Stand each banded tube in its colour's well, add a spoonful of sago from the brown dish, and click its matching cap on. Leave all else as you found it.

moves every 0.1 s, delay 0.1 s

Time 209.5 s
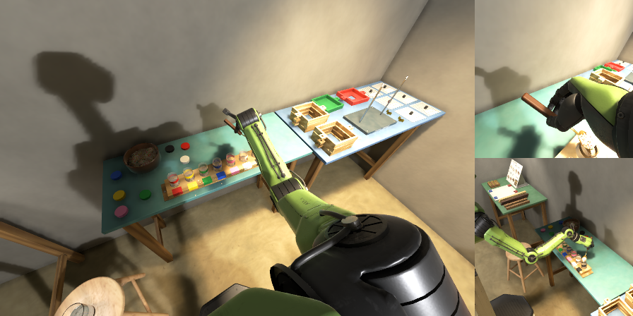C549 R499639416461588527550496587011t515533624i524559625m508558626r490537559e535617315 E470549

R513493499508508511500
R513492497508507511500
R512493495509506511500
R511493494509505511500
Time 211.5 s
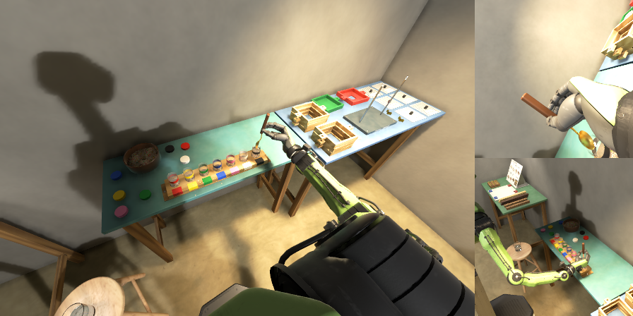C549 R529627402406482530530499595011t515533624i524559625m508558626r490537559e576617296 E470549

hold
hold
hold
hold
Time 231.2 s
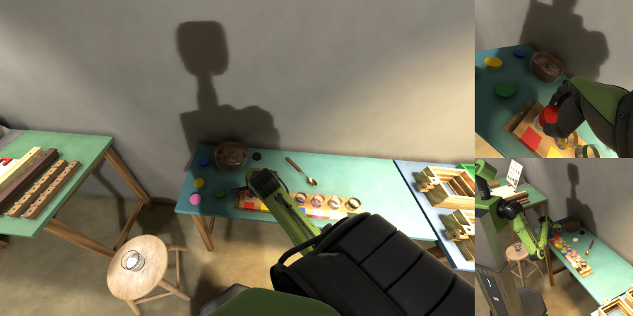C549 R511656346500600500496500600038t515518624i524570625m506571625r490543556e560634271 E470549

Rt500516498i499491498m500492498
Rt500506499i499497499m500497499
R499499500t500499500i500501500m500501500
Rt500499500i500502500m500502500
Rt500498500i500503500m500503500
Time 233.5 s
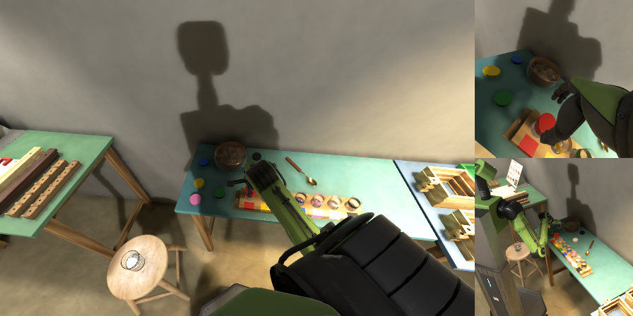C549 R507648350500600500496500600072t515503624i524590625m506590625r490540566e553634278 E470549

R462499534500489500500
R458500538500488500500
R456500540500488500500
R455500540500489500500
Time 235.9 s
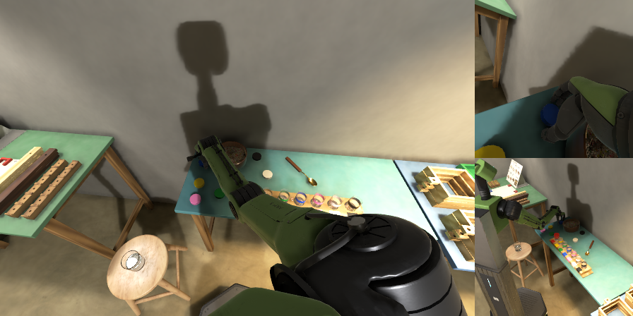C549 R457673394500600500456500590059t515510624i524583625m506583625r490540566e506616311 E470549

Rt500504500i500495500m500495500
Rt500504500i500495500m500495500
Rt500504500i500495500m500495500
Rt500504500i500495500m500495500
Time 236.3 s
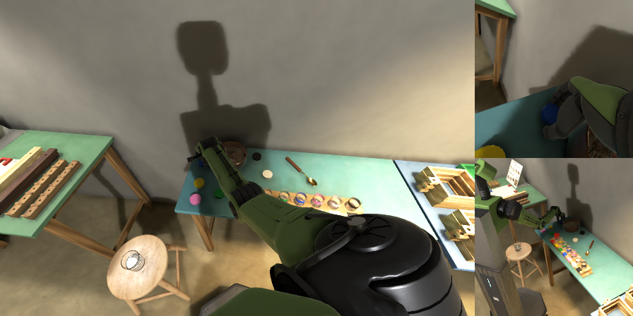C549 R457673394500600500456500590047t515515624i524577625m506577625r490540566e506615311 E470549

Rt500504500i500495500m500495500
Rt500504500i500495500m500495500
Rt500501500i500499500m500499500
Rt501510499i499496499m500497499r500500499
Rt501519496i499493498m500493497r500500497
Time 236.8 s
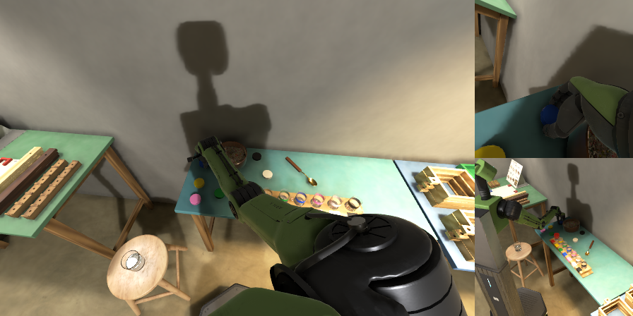C549 R457673394500600500456500590041t515516625i524572626m506573626r490540566e506615311 E470549

Rt502524494i499489497m499490496
Rt501522495r500500497
Rt501523495i498487498m500488497r500500497
hold
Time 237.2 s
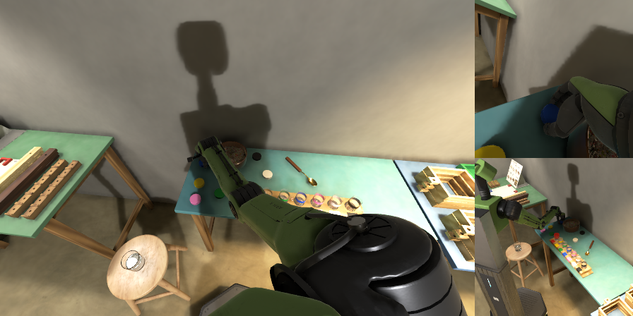C549 R457673394500600500456500590038t515519624i524572625m506572625r490540563e506615311 E470549

Rr500500497
R500498500
R500489500r500501497
R502478499
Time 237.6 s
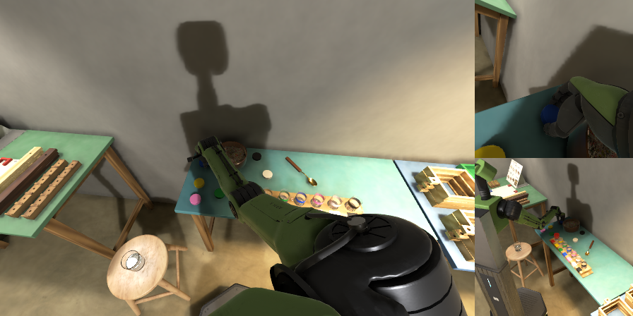C549 R457673394500600500456500590038t515519624i524571626m506572625r490541560e506615311 E470549

R507465497501502500500
R515458494501503500500i499488497r500501498
R527457490501506501500
R538462486502509501500
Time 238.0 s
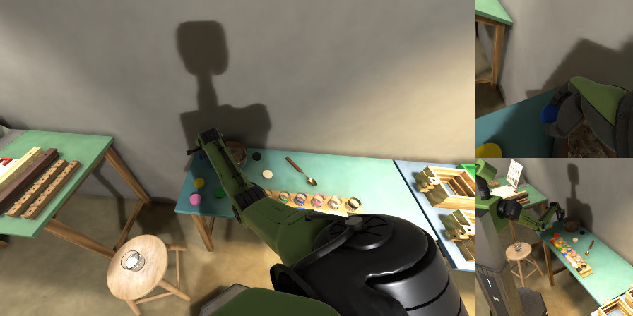C549 R460660393499600501458499591038t515519624i524571626m506572625r490542557e509618308 E470549

R548472482503511501500
R553481480503513501500
R556490480503514501500
R557495480503514501500
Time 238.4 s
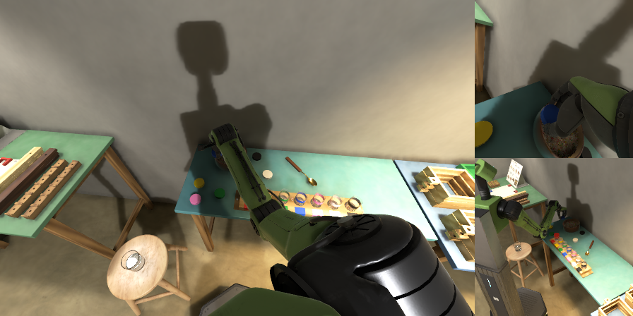C549 R478647387498600506472494596038t515519624i524571626m507572625r490542556e523626302 E470549

R557499479504515500500
R557500479504515500500
R558501479504515500500
R558501479504515499500t503524495r500501500
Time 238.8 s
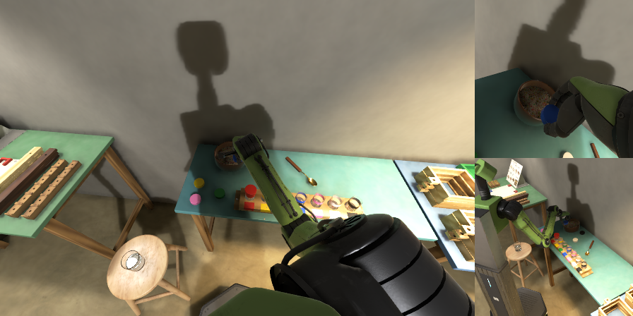C549 R505646377499599513496487599038t515519624i524571626m507572625r490542556e552630292 E470549

R556501479503515499500
R555500480503515499500
R552500481504513499500
R547500483504512499500
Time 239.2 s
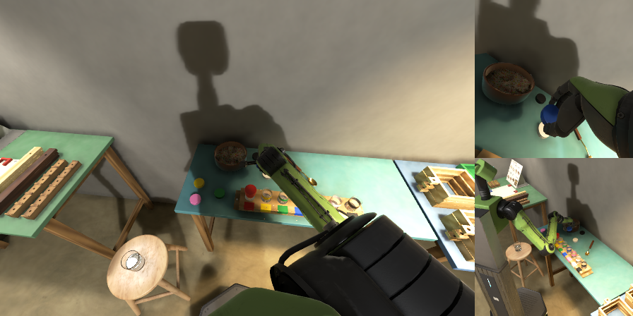C549 R529646369503598518517481597038t515519625i525571626m507572625r490543556e579620285 E470549

R536500486502510499500
R525500490501507499500
R513500495
hold
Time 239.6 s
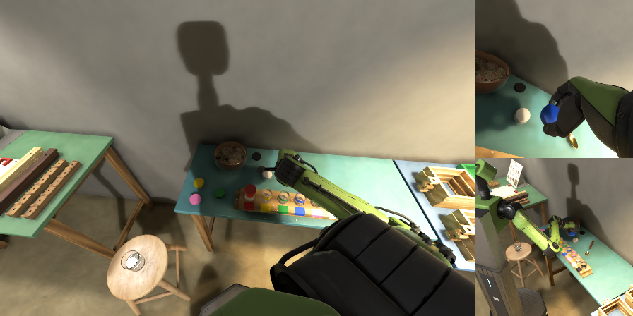C549 R543646363506597521528478593038t515519625i525571626m507572625r490543556e592609284 E470549

hold
hold
R500500500500500500500
B499500500
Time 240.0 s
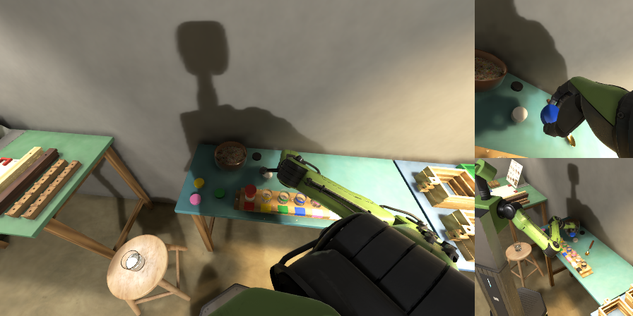C549 R543646363507597521529478593038t515519625i525571626m507572625r490543556e592609284 E470549

B490500499
B475500497
B460500495
B452500494
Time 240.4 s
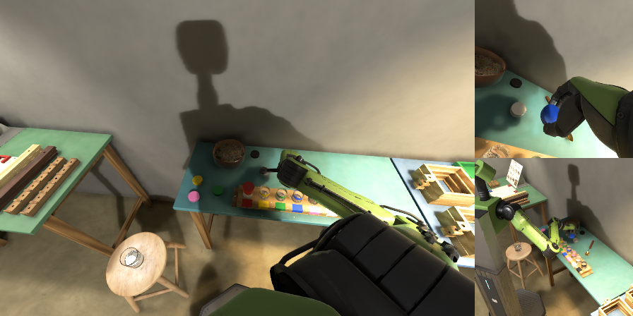C549 R544646363507598521529478593038t515519625i525571626m507572625r490543556e592609284 E470549

B451500494
B459500494
B474500496
hold
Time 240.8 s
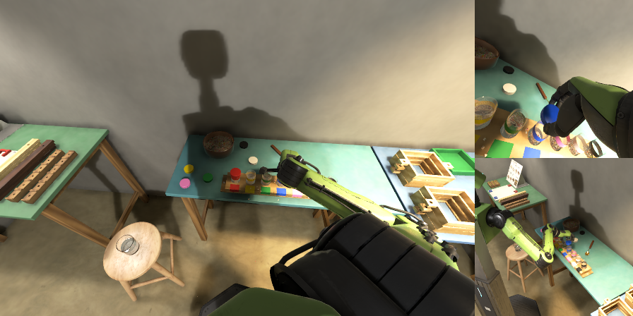C549 R543645364506597522529477593038t515519625i525571626m507572625r490543556e592609285 E470549

hold
hold
hold
hold
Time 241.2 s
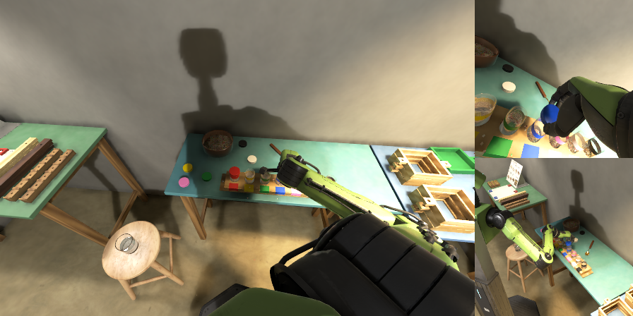C549 R544646363507597521528478593038t515519625i525571626m507572625r490543556e593609283 E470549

hold
hold
hold
hold
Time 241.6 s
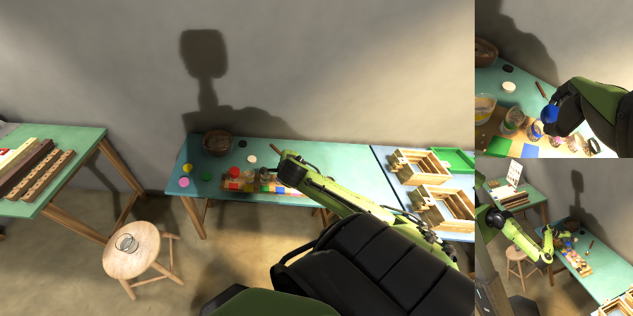C549 R543646363507597521529478593038t515519625i525571626m507572625r490543556e592609284 E470549

hold
R502505498500498500500
R503510497500495500500
R503508497
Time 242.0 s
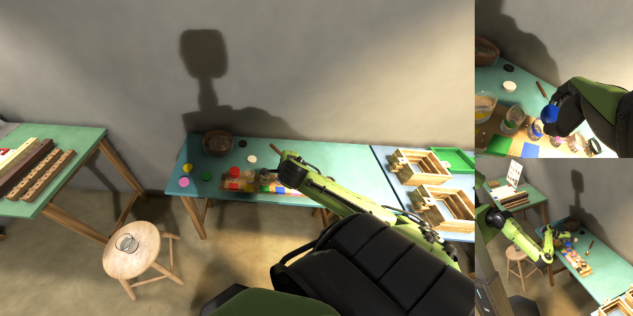C549 R544648363506597522526477594038t515519625i525571626m507572625r490543556e594607283 E470549

R501503498
hold
hold
hold
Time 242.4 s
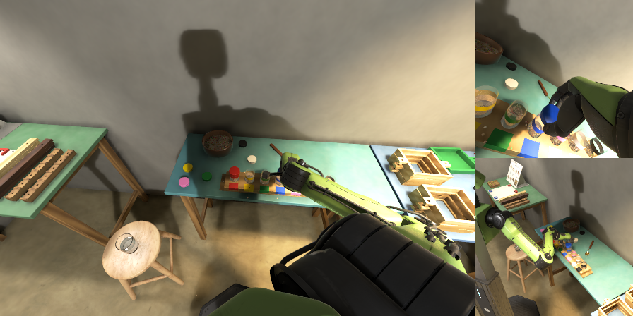C549 R544649362506597522524478594038t515519625i525571626m507572625r490543556e595607282 E470549

R499504500500496500500
R498508500500493500500
R499509500500494500500
R500507501500496500500
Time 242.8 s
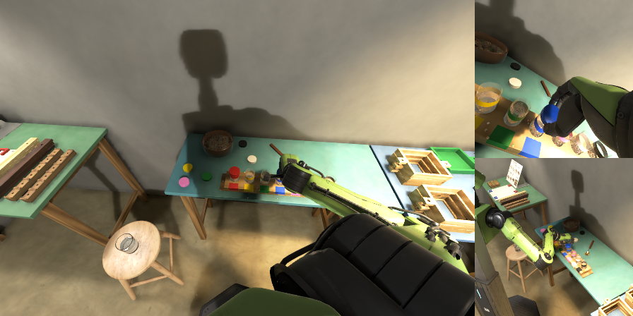C549 R544651362505597522518477596038t515519625i525571626m507572625r490543556e596606282 E470549

R501505503
R501503504500501501500
R500503503499504501500
R500503502498505500500
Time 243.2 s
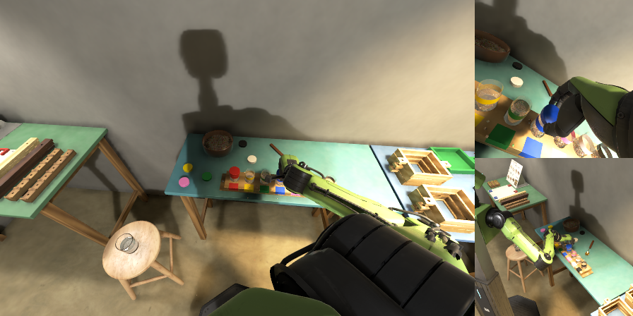C549 R544653364504597522518478596038t515519625i525571626m507572625r490543556e596606281 E470549

R500502501498507500500
R500500501497510501500
R500500501497511501500
R500500501496510501500
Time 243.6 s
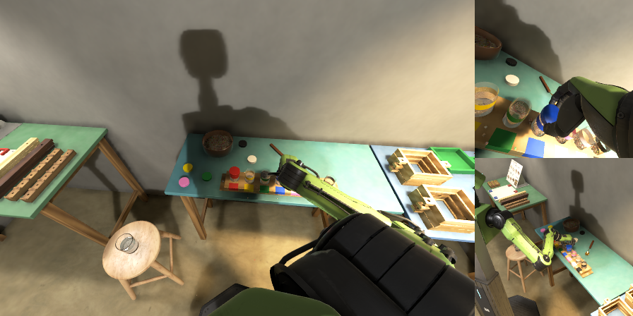C549 R544654364505598517531482593038t515519625i525571626m507572625r490543556e589613282 E470549

R500500500496510501500
R500500500496510501500
R500500501497511502500
R500500501497511502500
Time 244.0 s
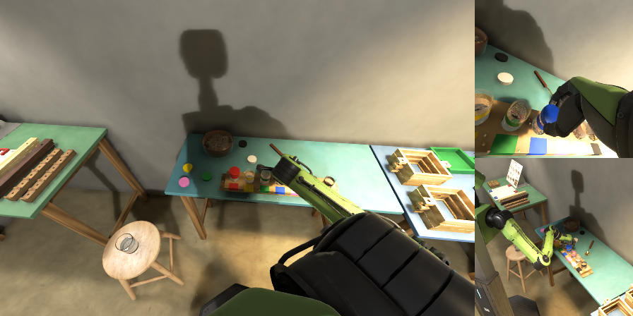C549 R544654364506599511543487589038t515519625i525571626m507572625r490543556e585617283 E470549

R501500501497510502500
R501501500497510501500
R501500500497510502500
R500500500497511502500
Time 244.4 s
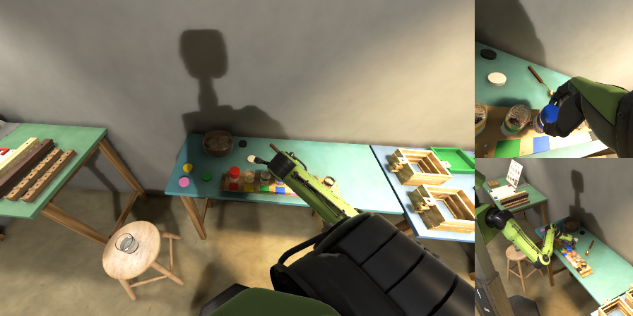C549 R544654364504600506557493582038t515519625i525571626m507572625r490543556e579620286 E470549

R500500501497511502500
R501500501497510502500
R501501500498510502500
R501501500498510502500t503524494i497488497m500490497
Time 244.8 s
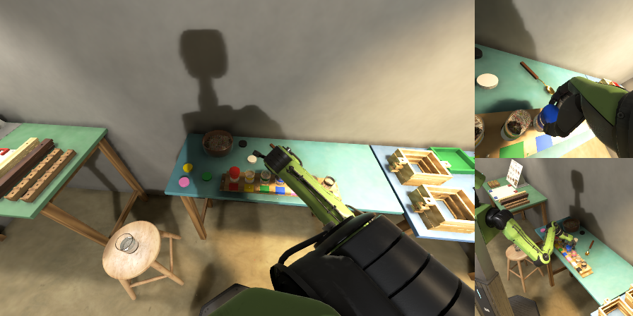C549 R545654364501600502569498572038t515519625i525571626m507572625r490543556e575622289 E470549

R500500500
R500499500499502500500
hold
hold
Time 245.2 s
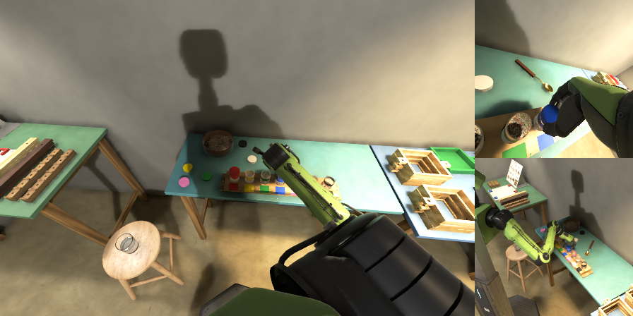C549 R545655364500600500574500567038t517519625i523571626m507572625r490543556e572622290 E470549

hold
Rt501524494
hold
R500502500t501528492i499485496m499488496
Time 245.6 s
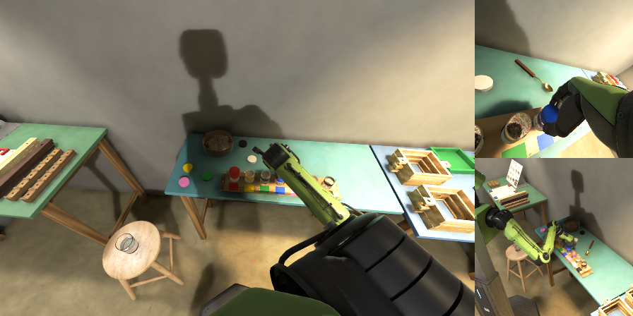C549 R545655364500600500574500567038t516519624i523571626m507572625r490543556e572622290 E470549

R500505500500498500500t501529492
R500508499500496500500m500487496
R500510499500495500500i498485496
R500512499500496500500
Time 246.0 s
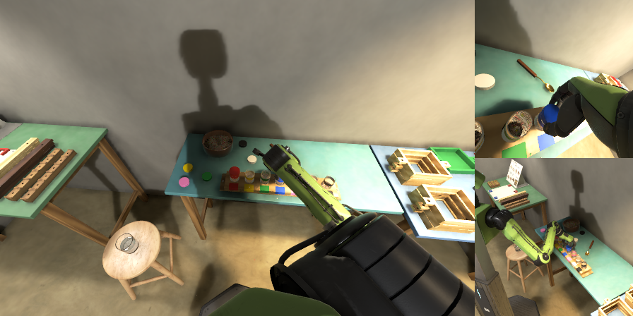C549 R544656364500600501572499570037t516520624i524571625m506572625r490543556e573622290 E470549

R501511500
R501509500499501500500
R501503500498504500500
R501497500499506500500
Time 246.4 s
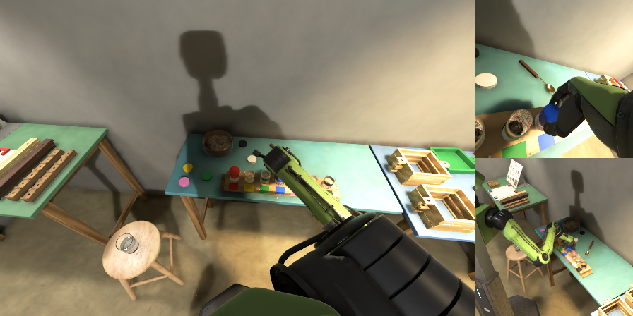C549 R544656365500600501571499571037t516520624i524571625m506572625r490543556e573622290 E470549

R501493500499506500500
R500490499500505500500
R499492499500503500500
hold
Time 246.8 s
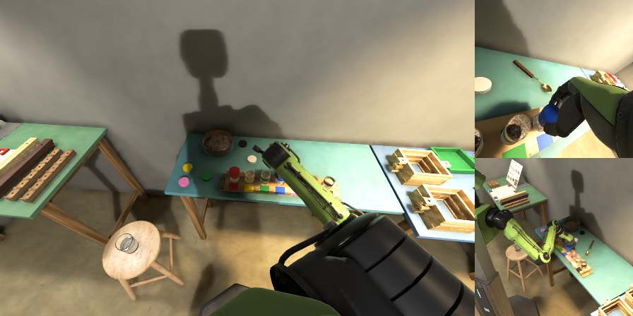C549 R545653364500600500576500565037t515520624i524571625m507572625r490543556e572622291 E470549

hold
hold
hold
Rt503528492i498485496m499486495
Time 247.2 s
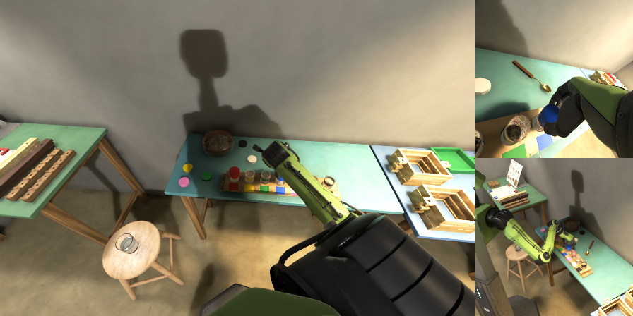C549 R545653364500600500576500565037t515520624i524571625m507572625r490543556e571622291 E470549

hold
hold
R500504500500498500500
R500510500500495500500
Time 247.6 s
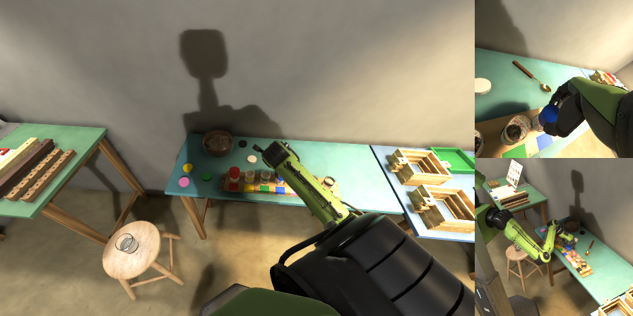C549 R545653364500600500576500565037t516520624i524571625m506572625r490543556e572622291 E470549

R500509500
hold
hold
hold
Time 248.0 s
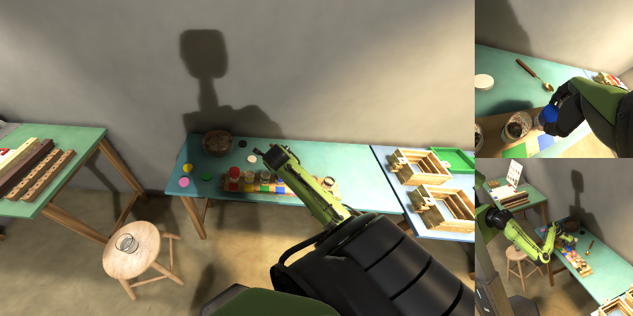C549 R545656364500600500573500568037t516520624i524571625m506572625r490543556e572622290 E470549

hold
hold
R500501500
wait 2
Rt501518496i499491498m500492498
Rt500503500i500498500m500498500
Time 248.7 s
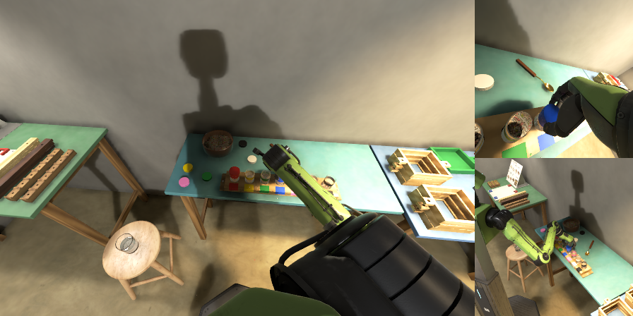C549 R545656364500600500573500568037t516520624i524571625m506572625r490543556e572622290 E470549

Rt500499500i500501500m500501500
Rt500498500i500503500m500503500
Rt500498500i500504500m500504500
Rt500495500i500507500m500506500r500499501
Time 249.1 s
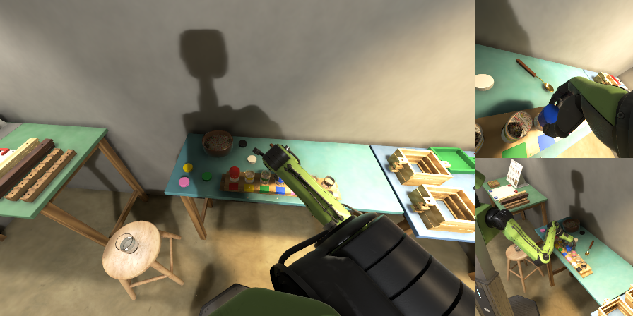C549 R545656364500600500573500568042t516517625i525573625m506573625r490543556e572622290 E470549

Rt500488500i499514500m500514500r500499505
Rt500487500i499514500m500514500r500497507
Rt500491500r500498507
Rr500499505
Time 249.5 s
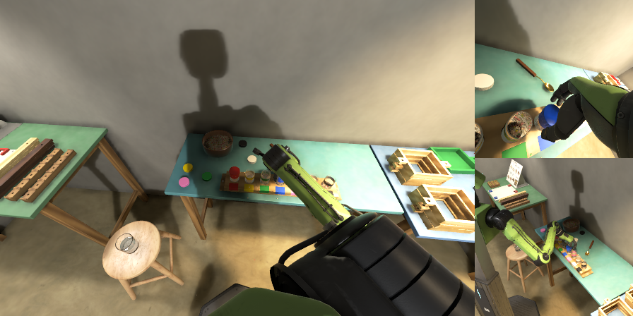C549 R545656364500600500573500568065t515507625i524586626m506586625r490541560e572623290 E470549

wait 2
Rr500500501
Rt500501500m501500500
R500499500
R500498500
R500495500500501500500
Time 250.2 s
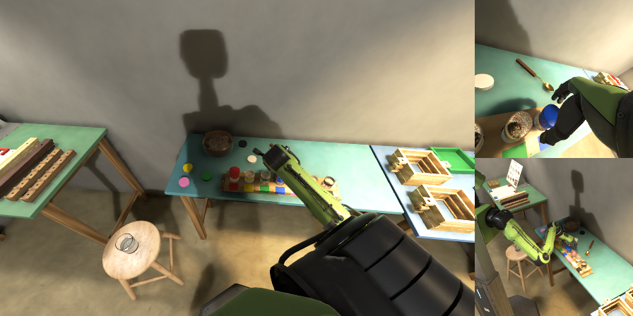C549 R545656364500600500573500568072t515503625i524590625m506590625r490540566e572622290 E470549

R500488499500504500500
R498482500500506500500
R495482501500503500500
R491488502500496500500
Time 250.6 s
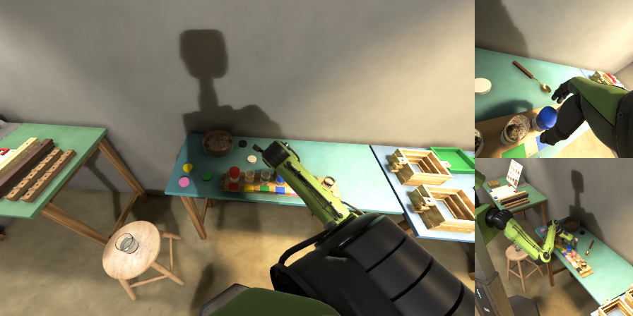C549 R544650364500600500577500564072t515503625i524590625m507590625r490540566e571622293 E470549

R485493503500487500500
R479497505500481500500
R473499506500477500500
R467500507500475500500
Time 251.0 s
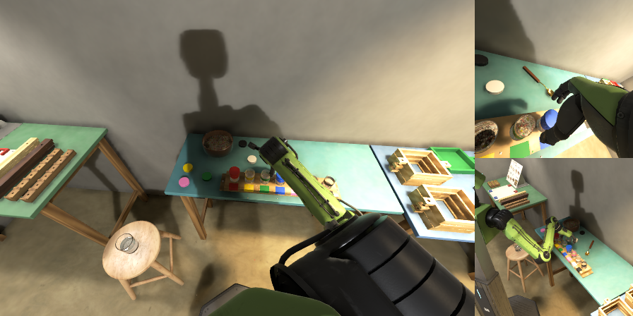C549 R537648366500600500563500578072t515503625i524590625m507590625r490540566e567624293 E470549

R462500508500475500500
R458500509500475500500
R454500510500475500500
R450500511501475501500
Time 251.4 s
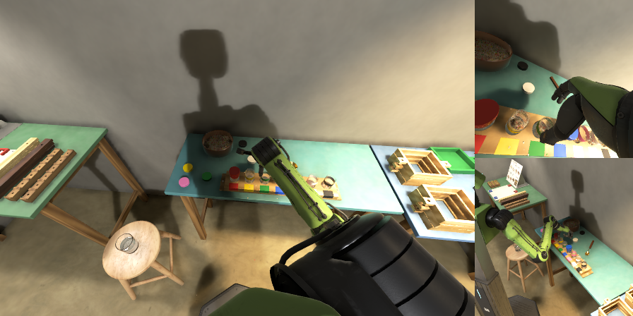C549 R523648369500600500534500594072t515503625i524590625m507590625r490540566e560627293 E470549

R445500512501475501500
R442500512500475500500
R440500512500476500500
R440500512500478500500
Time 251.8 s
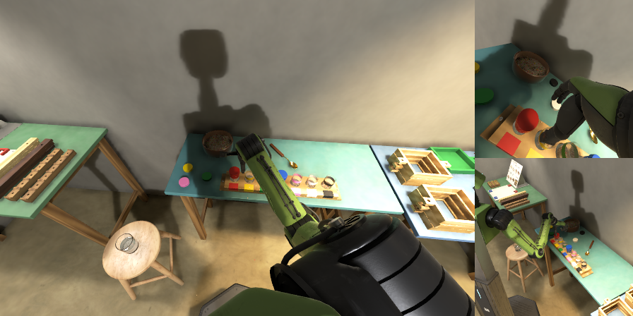C549 R501648374500600500498500600072t515503625i524590625m507590625r490540566e541630295 E470549

R440500513500480500500
R439500513500481501500
R440500512501482501500
R440500512501483500500
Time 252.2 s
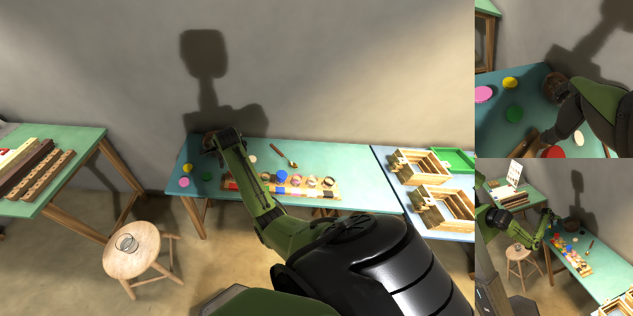C549 R476648379500600499468501595072t515503625i524590625m507590625r490540566e520627300 E470549

R440501512500484500500
R442503512500486500500
R448507511500489501500
R459513508501492501500
